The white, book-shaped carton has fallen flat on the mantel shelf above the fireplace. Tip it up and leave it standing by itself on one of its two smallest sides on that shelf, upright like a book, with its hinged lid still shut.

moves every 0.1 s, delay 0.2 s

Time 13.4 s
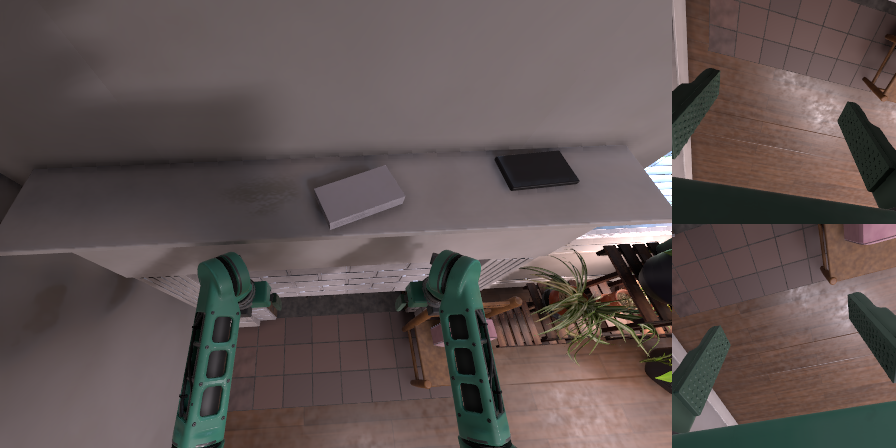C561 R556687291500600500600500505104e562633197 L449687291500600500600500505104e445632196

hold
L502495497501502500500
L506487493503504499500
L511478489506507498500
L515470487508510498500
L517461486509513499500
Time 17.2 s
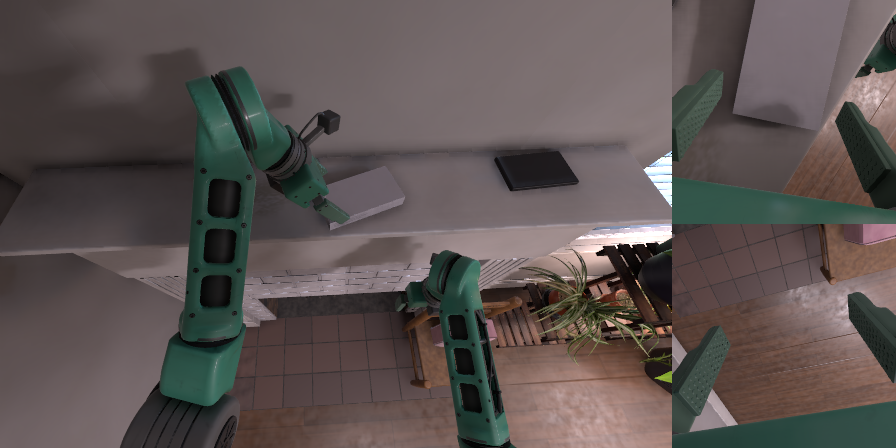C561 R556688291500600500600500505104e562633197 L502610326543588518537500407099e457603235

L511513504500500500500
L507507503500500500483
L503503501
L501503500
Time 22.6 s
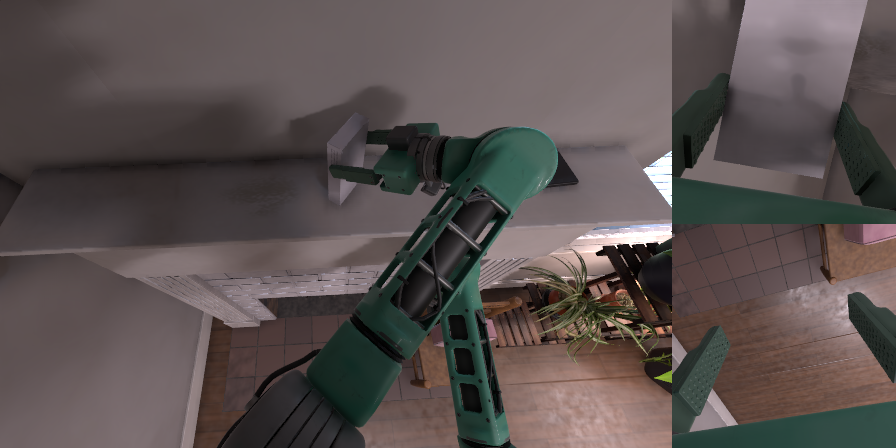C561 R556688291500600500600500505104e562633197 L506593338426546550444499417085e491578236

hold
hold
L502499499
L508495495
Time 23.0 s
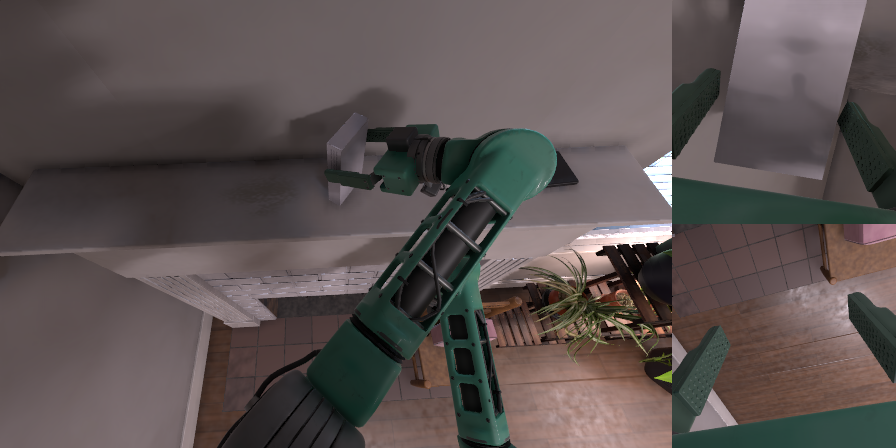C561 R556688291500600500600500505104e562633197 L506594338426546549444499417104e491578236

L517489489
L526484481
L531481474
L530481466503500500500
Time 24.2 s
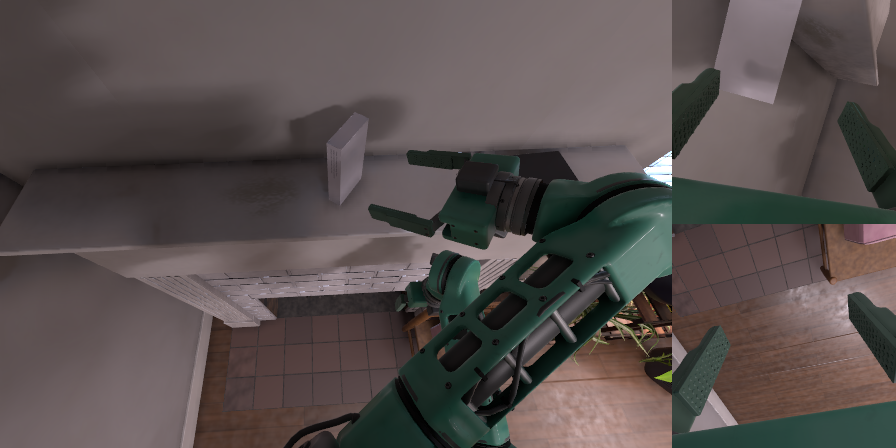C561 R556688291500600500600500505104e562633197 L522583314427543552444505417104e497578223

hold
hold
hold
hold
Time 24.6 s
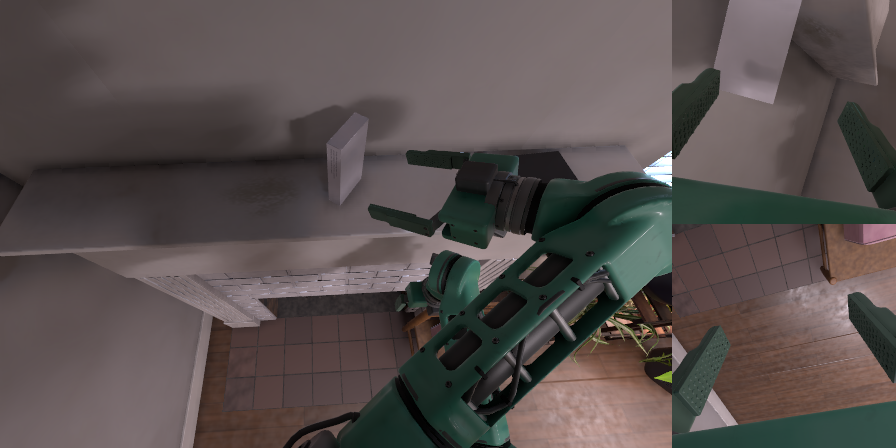C561 R556688291500600500600500505104e562633197 L522583314426543552444505417104e497577223

hold
hold
hold
hold
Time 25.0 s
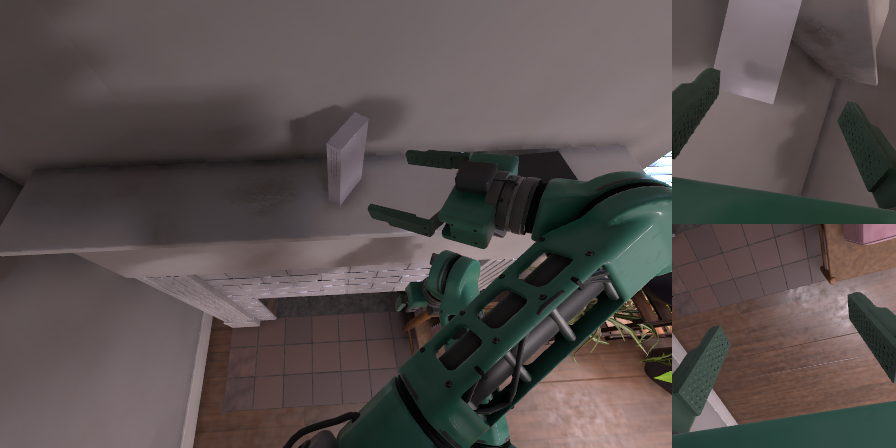C561 R556688291500600500600500505104e562633197 L522583314426543552444505417104e497577223

done
